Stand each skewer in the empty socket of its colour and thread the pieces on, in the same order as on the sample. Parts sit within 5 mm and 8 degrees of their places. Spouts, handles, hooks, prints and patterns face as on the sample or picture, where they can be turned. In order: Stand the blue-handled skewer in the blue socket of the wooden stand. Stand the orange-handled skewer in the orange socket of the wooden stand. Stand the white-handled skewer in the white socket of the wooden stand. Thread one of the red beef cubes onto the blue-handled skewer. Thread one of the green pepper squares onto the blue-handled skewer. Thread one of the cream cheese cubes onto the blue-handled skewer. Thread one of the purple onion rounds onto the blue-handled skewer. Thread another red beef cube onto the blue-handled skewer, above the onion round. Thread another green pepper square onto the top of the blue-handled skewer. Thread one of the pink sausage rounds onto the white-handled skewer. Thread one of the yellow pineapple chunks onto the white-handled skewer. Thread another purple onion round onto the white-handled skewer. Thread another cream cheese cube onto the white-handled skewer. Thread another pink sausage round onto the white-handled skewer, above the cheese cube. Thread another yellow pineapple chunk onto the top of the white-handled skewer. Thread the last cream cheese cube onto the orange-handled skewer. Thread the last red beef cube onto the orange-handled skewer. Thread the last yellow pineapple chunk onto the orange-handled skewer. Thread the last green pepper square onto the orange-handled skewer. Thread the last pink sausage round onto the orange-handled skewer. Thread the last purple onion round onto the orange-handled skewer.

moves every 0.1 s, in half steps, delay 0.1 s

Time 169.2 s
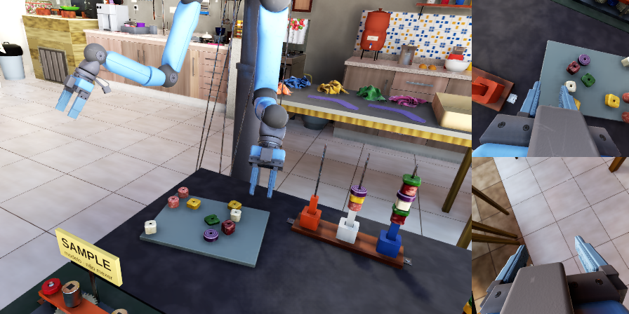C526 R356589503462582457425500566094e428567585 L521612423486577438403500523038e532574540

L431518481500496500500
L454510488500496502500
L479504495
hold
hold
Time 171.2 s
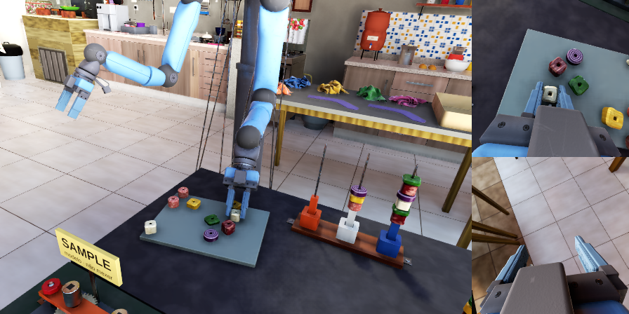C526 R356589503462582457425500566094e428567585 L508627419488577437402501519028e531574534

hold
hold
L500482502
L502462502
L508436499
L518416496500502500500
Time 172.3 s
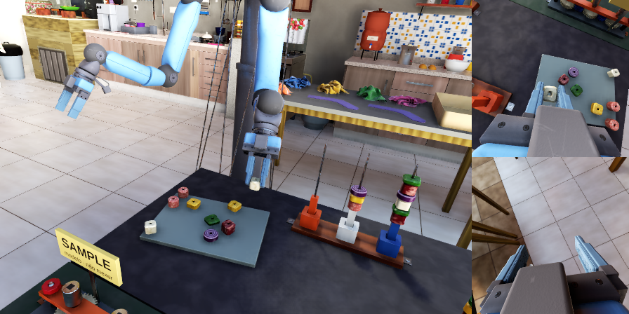C526 R356589503462582457425500566094e428567585 L520598417485577438403500524028e532574531

L565420490500506500500
L565418490500506500500
L567418489500506500500
L569422487500506500500
L571426487500508500500
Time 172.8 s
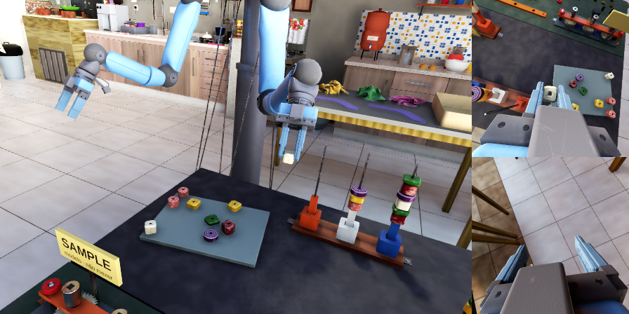C526 R356589503462582457425500566094e428567585 L539575414481577439405500530028e536571519

L579436488500508500500
L587448487500508500500
L593464486500510500500
L599478485500510498500
L599492485500510498500
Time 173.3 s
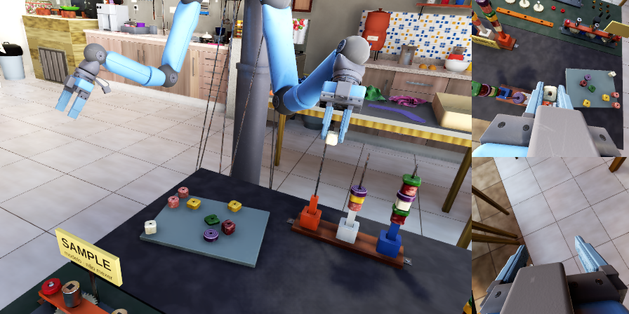C526 R356589503462582457425500566094e428567585 L562561410475577441408500539028e548565504

L591500486500508500500
L571504489500506500500
L545502492500504500500
L522500497
hold
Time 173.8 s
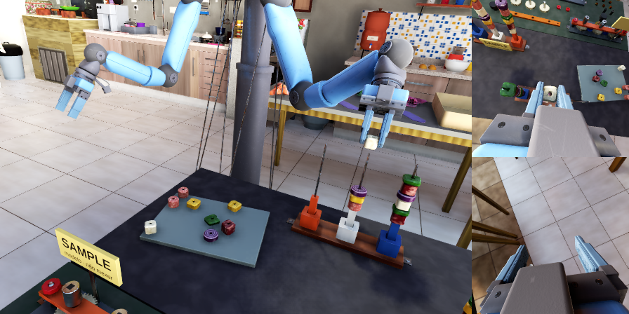C526 R356589503462582457425500566094e428567585 L581562407471577443411500545028e560558497

hold
hold
L500512500
L500522500
L498526500498500500500
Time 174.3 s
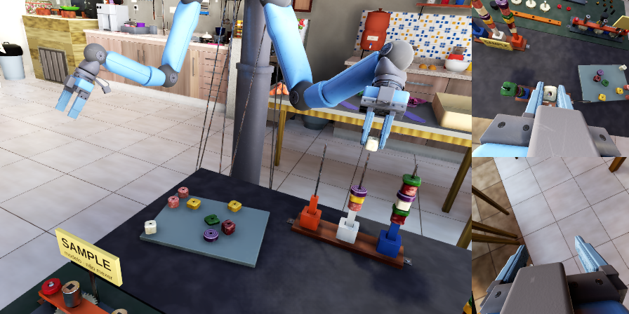C526 R356589503462582457425500566094e428567585 L581563407471577443410500544028e560558497

L498526500
L500534500
L500548502
L500568500
L500580500
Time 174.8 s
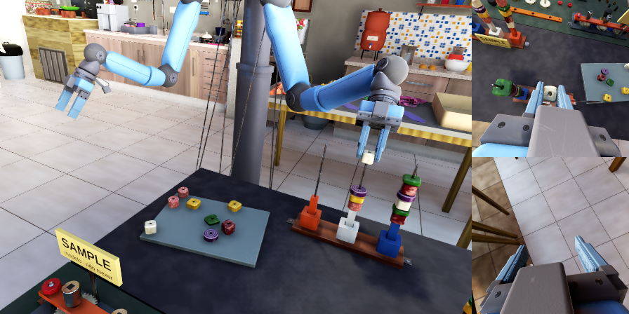C526 R356589503462582457425500566094e428567585 L581573407471576442410501545028e558561501

L500578500
L500568500502500500500
L500550500
L500536500
L500520500
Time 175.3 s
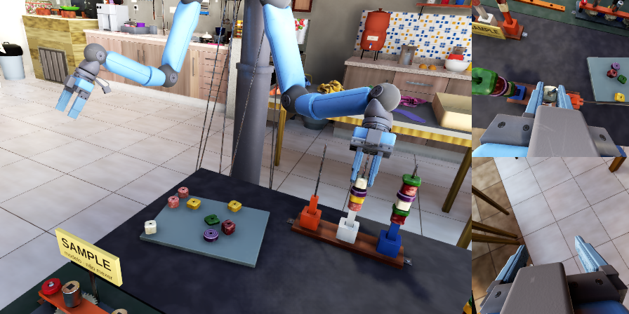C526 R356589503462582457425500566094e428567585 L581588407471576442411500545028e555564505

L500510500
hold
hold
L500508500502500500514
hold
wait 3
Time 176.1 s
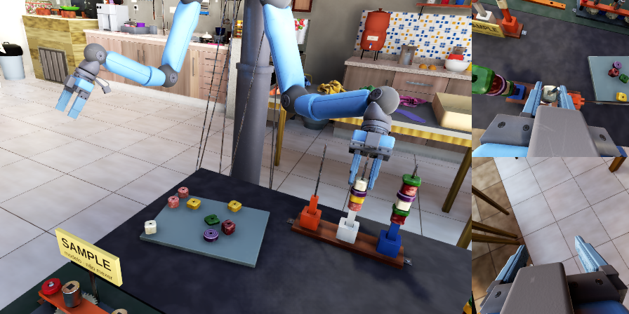C526 R356589503462582457425500566094e428567585 L581590407471577442411500545040e555564505

hold
L503496510
L509492523
L515490540
L516488560
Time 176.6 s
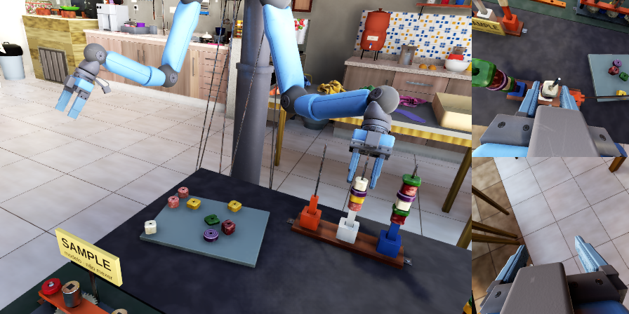C526 R356589503462582457425500566094e428567585 L583590410472577442410500545042e555565507

L498494567
L467506559
L438516550
L417522541
L408524534
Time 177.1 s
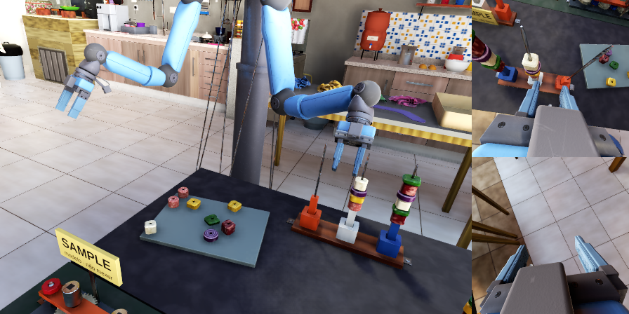C526 R356589503462582457425500566094e428567585 L575591426472577442410501545042e548570519

L403524529
L402522523
L401522517
L401522515
L401522513
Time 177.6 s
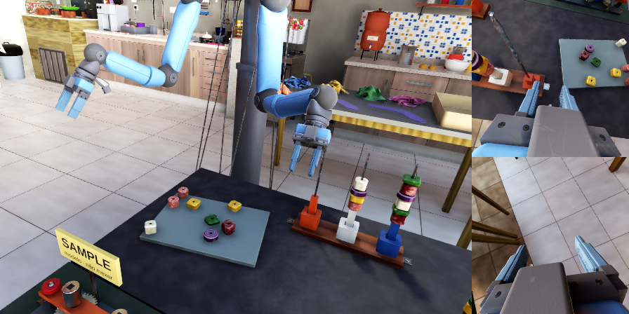C526 R356589503462582457425500566094e428567585 L548597433472577442410501544042e534574535

L401522513
L401522515
L401522515
L401522515
L401522515
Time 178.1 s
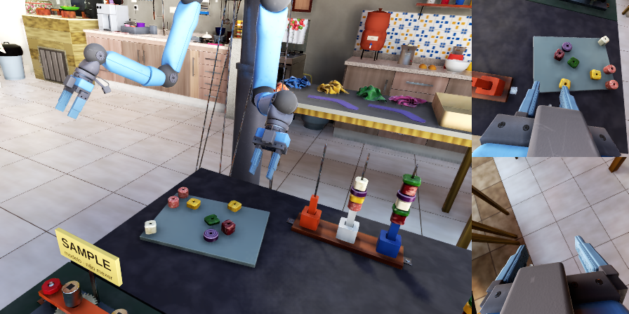C526 R356589503462582457425500566094e428567585 L521603437472577442410501544042e531574548

L401522513
L401524513
L403524512
L401522513
L401522515
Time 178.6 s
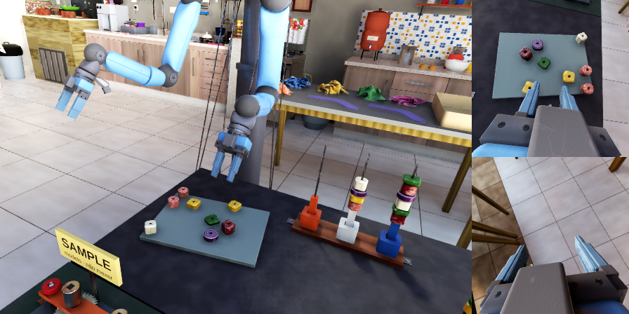C526 R356589503462582457425500566094e428567585 L494610441472577442410501544042e535573550

L403522514
L407520512
L421518510
L444512507
L469506506
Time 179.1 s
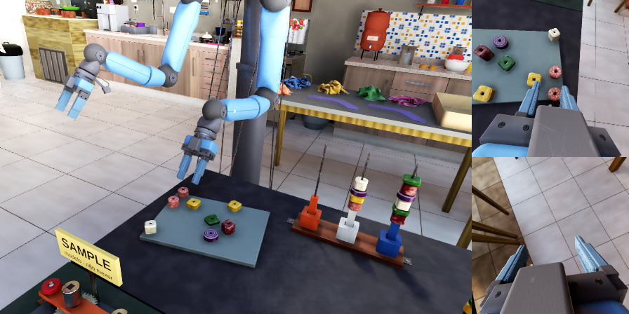C526 R356589503462582457425500566094e428567585 L469616444472577442410501544042e534574543

L488500504
L498500500
hold
hold
L502514500
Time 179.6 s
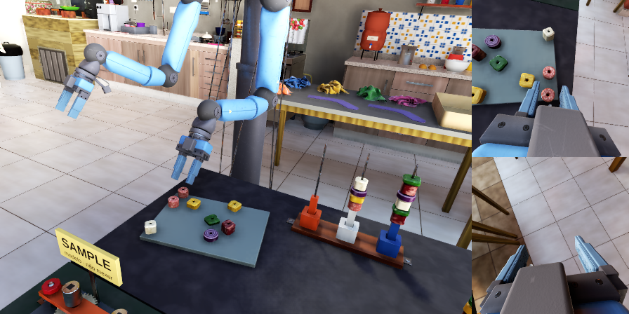C526 R356589503462582457425500566094e428567585 L467616445472577442411500545042e533574541

L502530500
L500540500
L500542502
L500534502
L500524500
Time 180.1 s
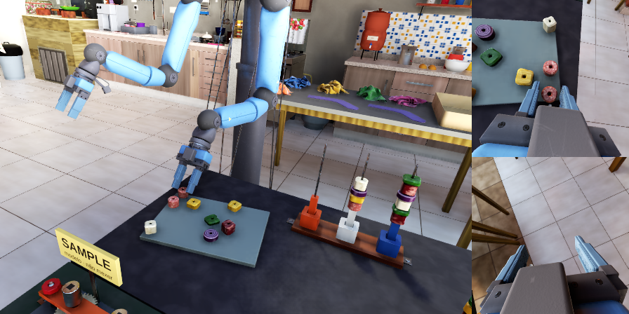C526 R356589503462582457425500566094e428567585 L467625445472577442411500545042e533574541

L500512500
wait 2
L500498500500500500484
hold
L500500500
hold
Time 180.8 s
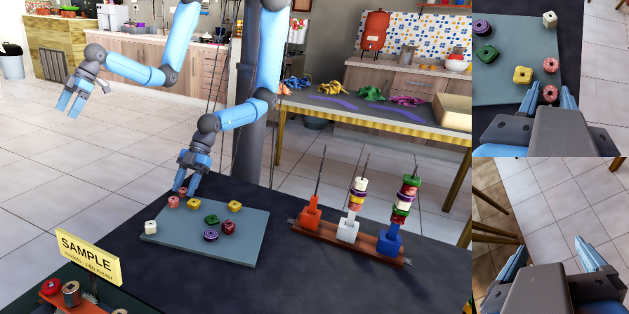C526 R356589503462582457425500566094e428567585 L467627445471577442411500545042e533574541

hold
hold
hold
hold
L502482500
L504462499
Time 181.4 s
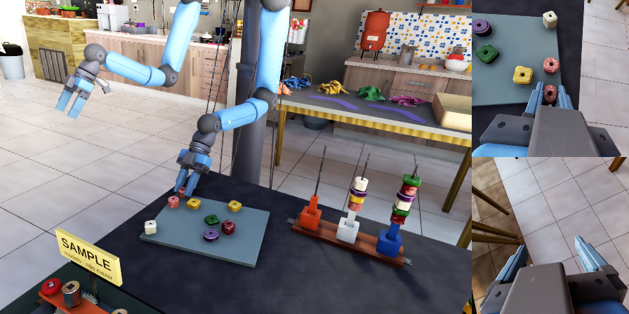C526 R356589503462582457425500566094e428567585 L467627445471577442411500545028e533574541

L513436494
L527420489
L552424477
L573438469
L582448463
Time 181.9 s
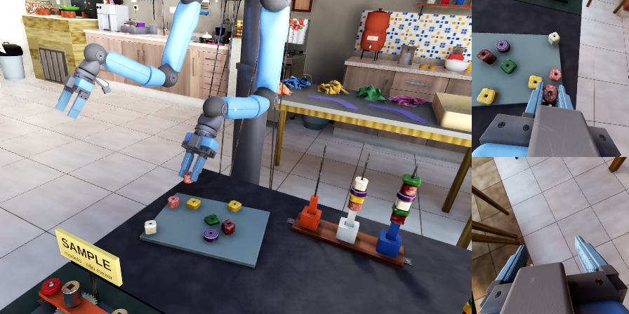C526 R356589503462582457425500566094e428567585 L473611442471577442411500545028e534574542

L586450461
L586450461
L586452463
L586452463500500500500
L586452463
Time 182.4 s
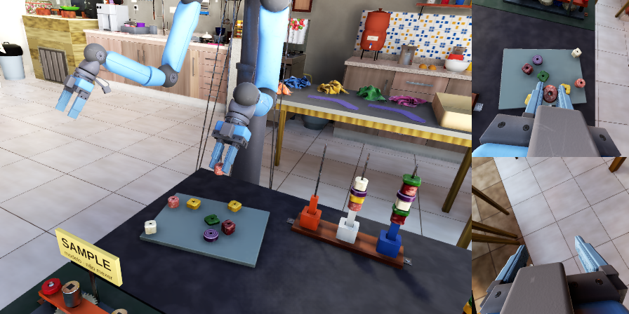C526 R356589503462582457425500566094e428567585 L496597431471577443411500545028e532574540

L586452461
L586452461
L588452463
L588452463
L586450463
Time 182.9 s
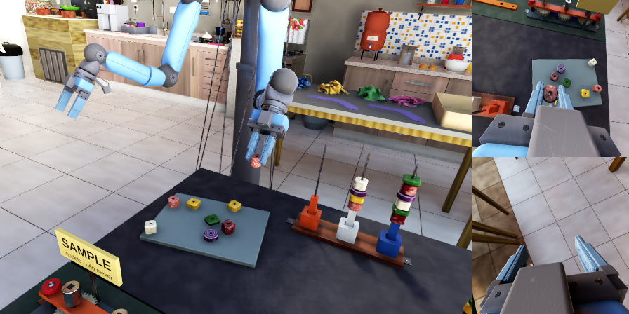C526 R356589503462582457425500566094e428567585 L520584421471576443411500545028e533573526

L586450463
L586452463
L586452463
L588452464
L591456468
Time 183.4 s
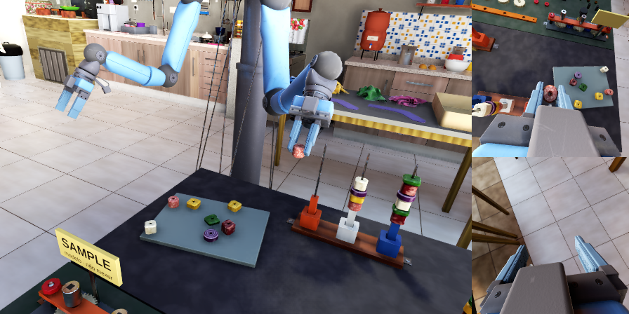C526 R356589503462582457425500566094e428567585 L544570410471577443411500545028e542568508

L596464478
L599472489
L601482501
L594492510
L570498513
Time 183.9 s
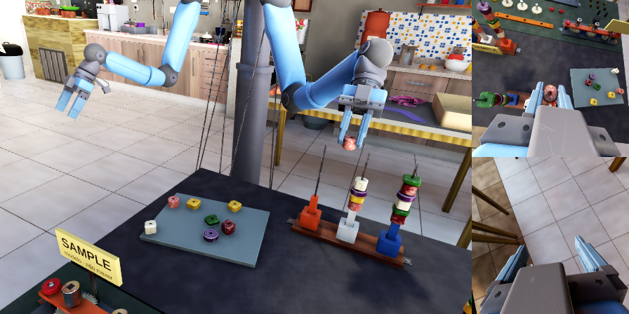C526 R356589503462582457425500566094e428567585 L570562405471577443411500545028e555560497

L546502512
L521502507
L506500501
hold
hold
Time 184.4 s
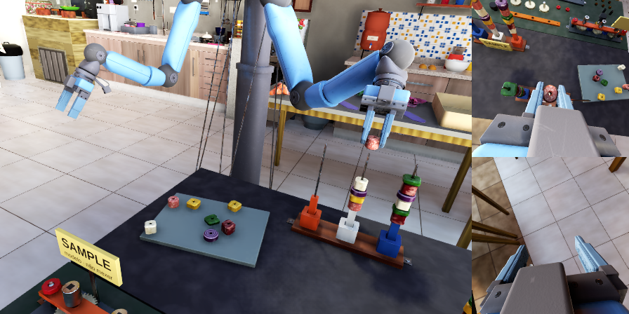C526 R356589503462582457425500566094e428567585 L581562407471577443411500545028e561558497

L500510500
L498522500
L498526500
L500528500
L500542500
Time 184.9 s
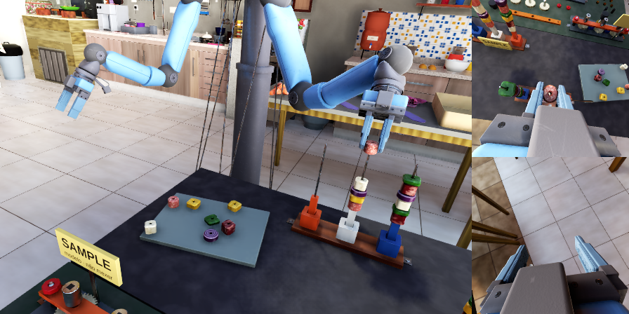C526 R356589503462582457425500566094e428567585 L581565407471577443411500545028e560559499

L500558500
L500568500
L500568500
L500556500
L500540500
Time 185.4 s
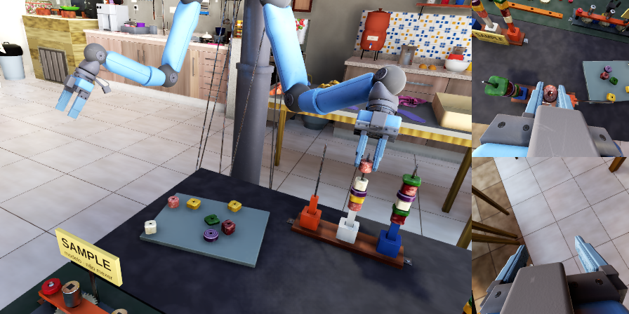C526 R356589503462582457425500566094e428567585 L581578407471576442411500545028e557562503

L500524500
hold
hold
hold
L500508500502500500516
hold
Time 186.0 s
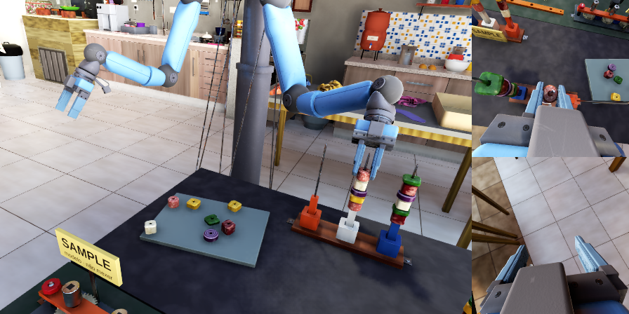C526 R356589503462582457425500566094e428567585 L581583407471576442411500545028e556563504

hold
hold
hold
hold
L501496504
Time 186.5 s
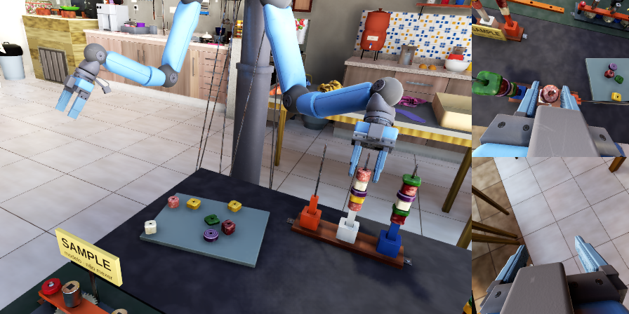C526 R356589503462582457425500566094e428567585 L581584407471577443411500545044e556563504

L506494515
L514492530
L514492549
L506494564
L476506562
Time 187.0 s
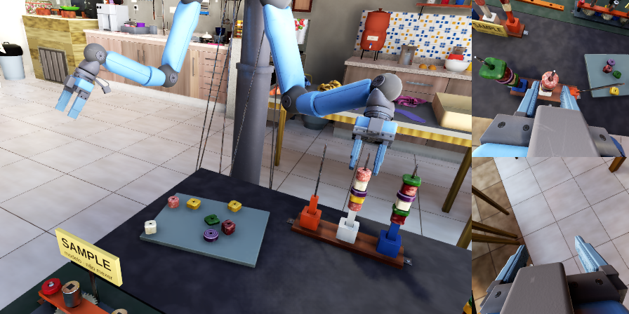C526 R356589503462582457425500566094e428567585 L584582415471577443411500545044e556565507

L442518552500498500500
L419528545
L410532540
L407534532
L407532526
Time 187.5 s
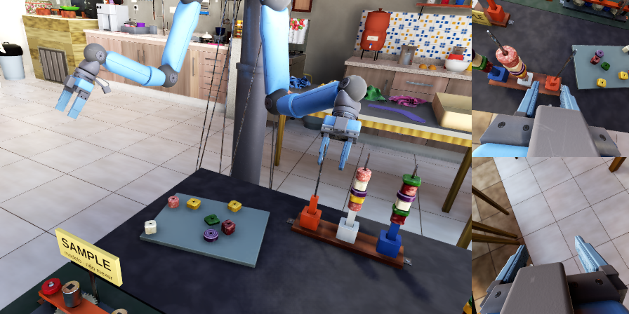C526 R356589503462582457425500566094e428567585 L566589428472577442410500544044e543572523

L404532520
L401532513500498500500
L400530507
L402528503
L401530499
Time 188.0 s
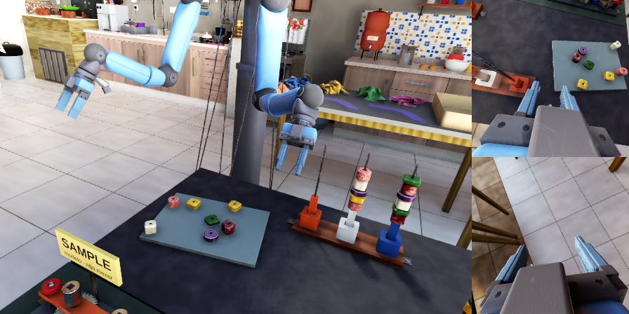C526 R356589503462582457425500566094e428567585 L539597432473577442410501543044e532574539

L401530499
L401530499500500502500
L401528499500498502500
L401530499
L401530499
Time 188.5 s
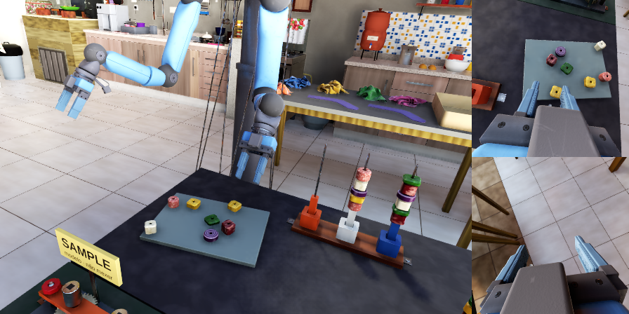C526 R356589503462582457425500566094e428567585 L511606432473577442409500542044e532574545

L401528497
L401528499
L403528498
L411526497500498500500
L433520498
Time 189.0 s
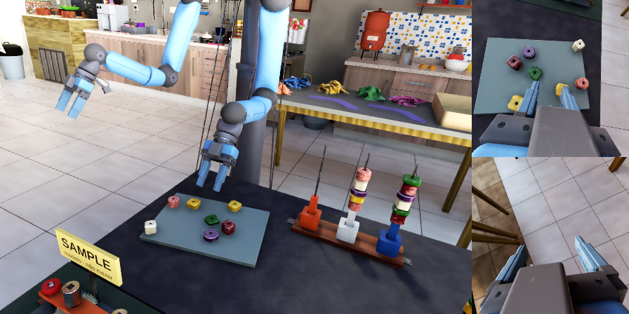C526 R356589503462582457425500566094e428567585 L485614432474577442409500542044e532574540

L456512500
L478504501
L494500501
hold
hold
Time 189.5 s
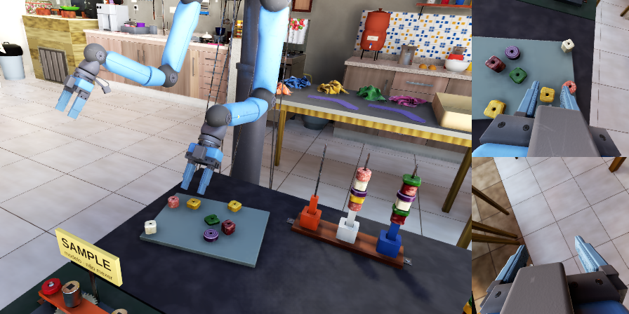C526 R356589503462582457425500566094e428567585 L476616432474577442409500541044e530574536

hold
hold
L500514500
L500530500
L502540500498498500500
L502542500
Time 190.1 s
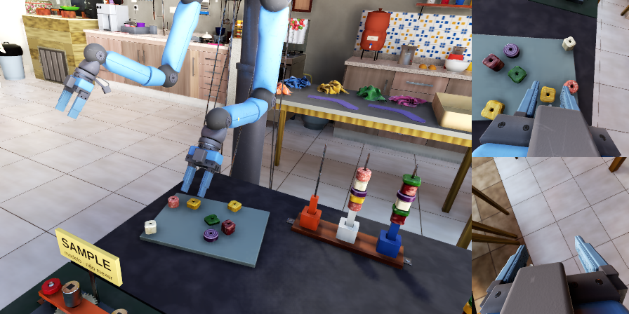C526 R356589503462582457425500566094e428567585 L476619432474577442409500541044e530574536

L500536502
L500524500
L500512500
hold
hold
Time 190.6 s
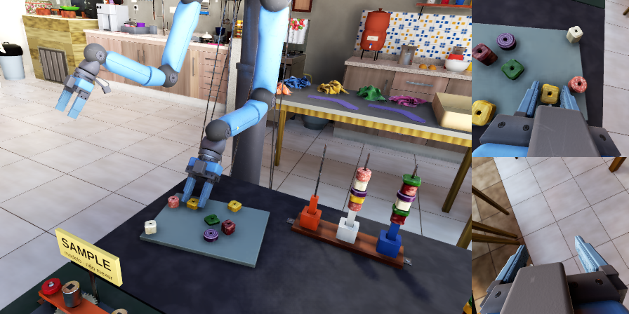C526 R356589503462582457425500566094e428567585 L476628432474576441408501540044e530574536

L500498502500500502486
hold
hold
hold
hold
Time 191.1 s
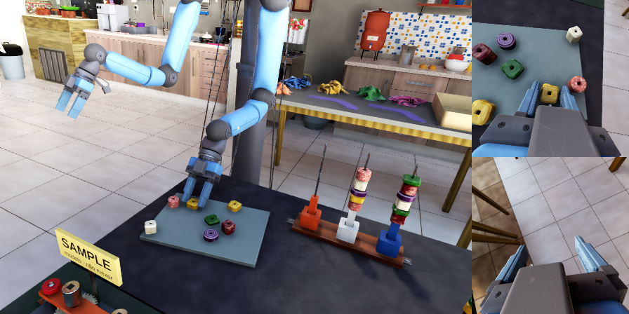C526 R356589503462582457425500566094e428567585 L476628432474576441408500540036e530574536

hold
L500500500
L500500500500500500497
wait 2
L500482500
L502460498
L512434496
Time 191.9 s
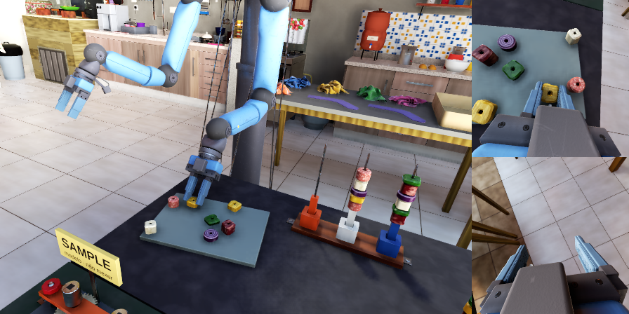C526 R356589503462582457425500566094e428567585 L476625432474576441408500540032e530574537

L528416494
L547414490
L567420485500502498500
L576426482
L580430480
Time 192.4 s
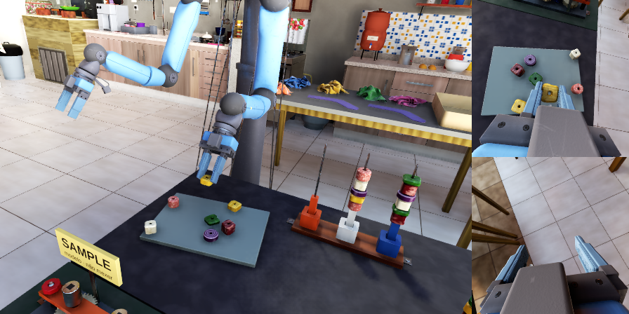C526 R356589503462582457425500566094e428567585 L488603429474576441409500541032e531574538

L580432480500500500500
L582432481
L582432481
L580430482500502500500
L580430482
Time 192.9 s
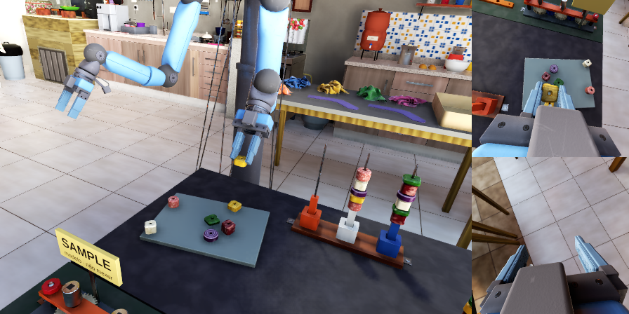C526 R356589503462582457425500566094e428567585 L511585424473576441409500542032e531574532

L582432479
L582434479
L584438481
L590446480500502500500
L596456478
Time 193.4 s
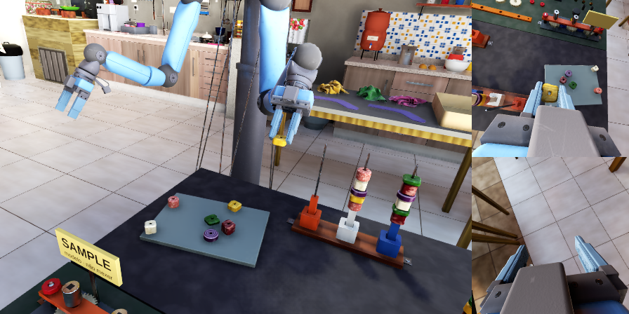C526 R356589503462582457425500566094e428567585 L533567419472576442410500543032e536571517

L600470477
L602482477
L604494477500502498500
L606500476
L602504477
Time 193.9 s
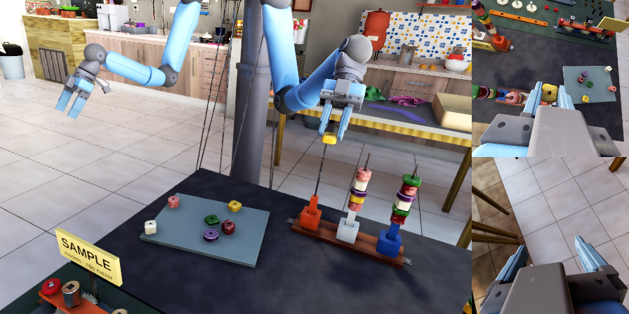C526 R356589503462582457425500566094e428567585 L561561412471576442411500545032e549565504

L594504480500500500500
L573502485
L549500490
L524500495
hold
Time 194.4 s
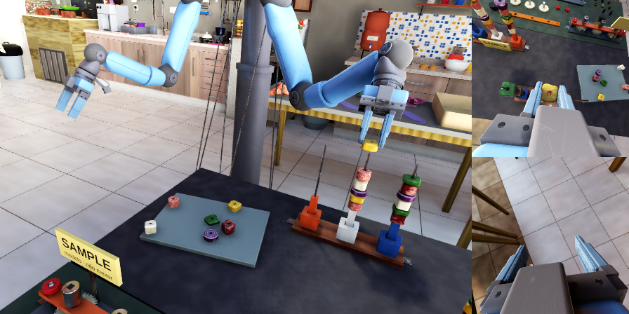C526 R356589503462582457425500566094e428567585 L581562407471576443411500545032e560559498

hold
hold
L498510500
L498522500
L498528500
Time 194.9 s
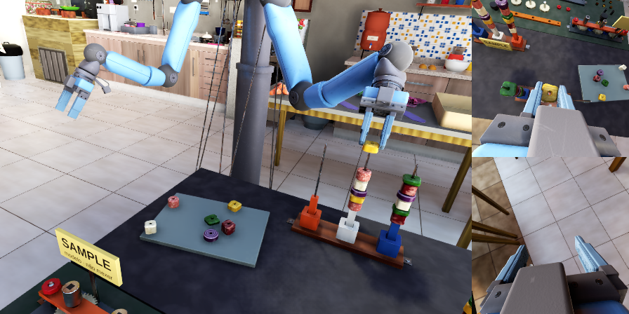C526 R356589503462582457425500566094e428567585 L581563407471576442411500545032e560559498

L500530500
L500540500
L500552502
L500548502
L500536500
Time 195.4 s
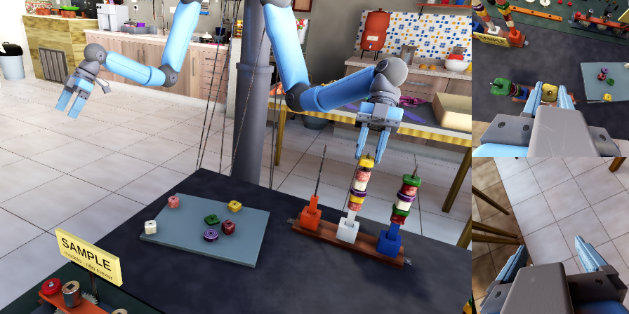C526 R356589503462582457425500566094e428567585 L581573407471576442411500545032e558561501

L500522500
hold
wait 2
L500510498502500500511
hold
hold
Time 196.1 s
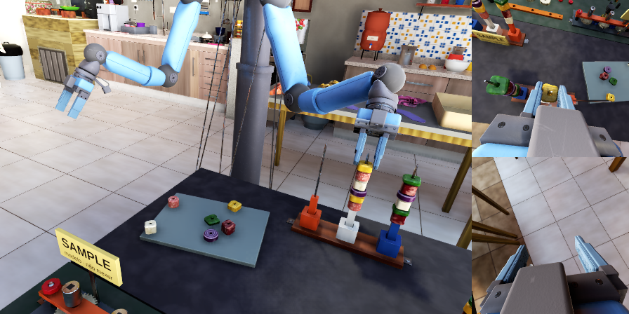C526 R356589503462582457425500566094e428567585 L581576407471576441410501545032e557562503

hold
hold
hold
L500496502
L501480506
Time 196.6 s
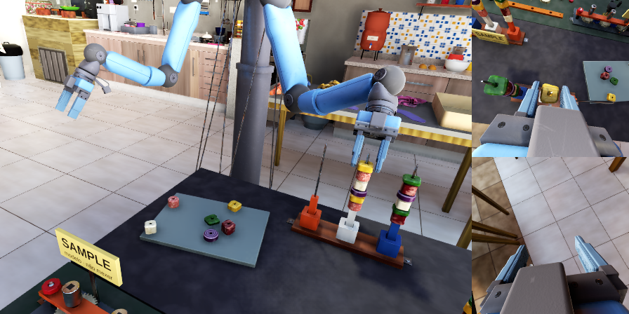C526 R356589503462582457425500566094e428567585 L581577407471576442410500545043e557562503

L503462508
L499442510500502500500
L491432511502504500497
L465448509502508498500
L436476502502512498500
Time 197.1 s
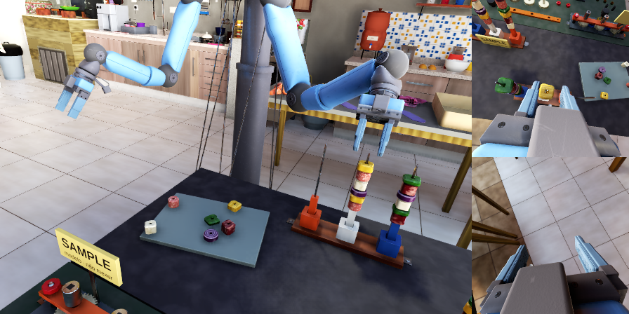C526 R356589503462582457425500566094e428567585 L581566409471577443411500546043e559560500

L413500497504514499500
L401516495504518499500
L394524493504520498500
L396526493502520498500
L398530493502518500500
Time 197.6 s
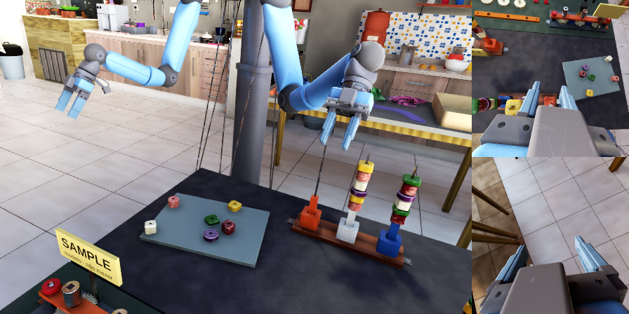C526 R356589503462582457425500566094e428567585 L557566409465579450419501558040e550563499

L399532495502518500497
L401538495502518500497
L402544494500518500500
L404546494500518500500
L406548494500518500500
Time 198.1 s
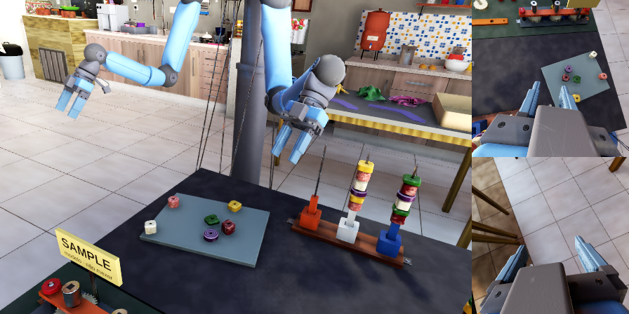C526 R356589503462582457425500566094e428567585 L529576407458580458430500571039e540565502

L406548494500516502500
L407548496500516502500
L407548496500518500500
L406548494500518500500
L404546494498516502500
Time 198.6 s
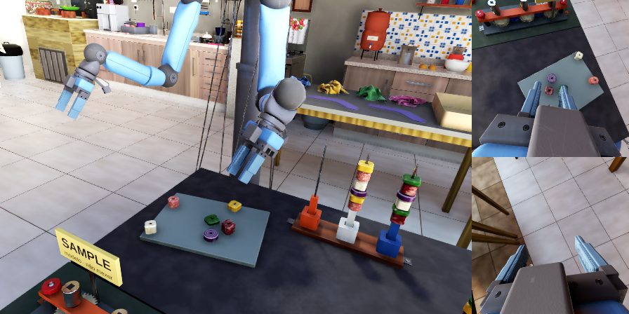C526 R356589503462582457425500566094e428567585 L503589406451580466443500582037e532566502

L404546494499516504500
L406546494499518504500
L406546494498518502500
L406546494498516502500
L408546494499516504500
